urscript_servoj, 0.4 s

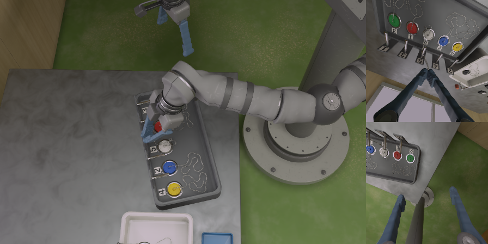R joints 97 34 -86 89 137 -121 93, 569 -164 236, 0 0 -100, 8 -100 0, 124. L joints 83 9 -69 53 88 -94 64, 780 64 190, 43 -7 -90, 9 99 -4, 0. Camera 905 540 1278, -19 -39 -90, -87 49 -3
servoj([1.6852, 0.5918, -1.4923, 1.5591, 2.3931, -2.1201, 1.6224]) # right
rq_move(0) # right
servoj([1.4466, 0.1648, -1.2129, 0.9215, 1.5304, -1.6421, 1.1123]) # left
rq_move(255) # left

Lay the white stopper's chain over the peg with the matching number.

servoj([1.3677, 0.2092, -1.2339, 1.0120, 1.4660, -1.5861, 1.1424]) # left
rq_move(226) # left
